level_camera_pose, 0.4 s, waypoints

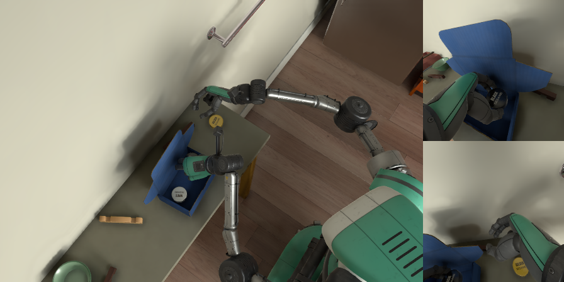R -75 1272 633, -62 64 -45, -59 1 81, 22, tips 15 30 123, 23 67 125, 6 67 125, -10 40 66, -21 39 59. L -102 1346 477, -12 92 37, 98 5 19, 47, tips 16 -17 124, 24 -79 125, 6 -78 125, -11 -43 56, -22 -42 51. Base. Camera 1456, -3 92 38, 100 3 0
R481818408438564455441501581022t500500500i500500500m500500500r500500500l500500500 L475836369488592537598505519047t500500500i500500500m500500500r500500500l500500500 B500500500

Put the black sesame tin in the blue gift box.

R481818408438565455442501581027t500496500i501501500m500501500r500499500l501500501 L475842369489593536598504519032t502477495i499515498m500509498l501501500
